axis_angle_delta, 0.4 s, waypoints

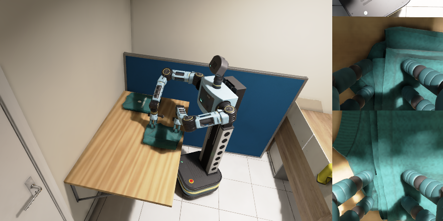R 464 -196 29, 1 3 -100, 50 87 3, 33, tips 18 -24 131, 19 25 131, -19 25 131, -19 -25 131. L 279 -94 23, 3 6 -100, 50 86 7, 33, tips 19 25 131, 19 -25 131, -19 -25 131, -19 26 131. Base. Camera 882 1059 1259, -30 -72 -62, -94 33 8

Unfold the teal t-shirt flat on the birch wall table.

right position: 0.3 0.6 0.0; gripper: 2.1; thumb: 0.0 0.6 0.0; index: 0.0 -0.6 0.0; middle: 0.0 -0.6 0.0; ring: 0.0 0.6 0.0
left position: 0.3 0.4 0.0; rotation: -0.87 0.49 -0.05 0.6; gripper: 1.7; thumb: 0.0 -0.9 0.0; index: 0.0 0.8 0.0; middle: 0.0 0.8 0.0; ring: 0.0 -0.7 0.0
base: 0.0 0.0 0.0
